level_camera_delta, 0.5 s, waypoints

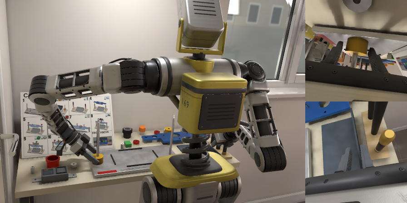R 358 589 1251, -23 72 65, 95 0 33, 22. L -195 628 1110, 74 67 8, -10 0 99, 62. Base. Camera 668, 2 30 95, 100 -8 0

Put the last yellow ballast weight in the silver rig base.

R471506534455495483505 L425438483497500528500 B500500500
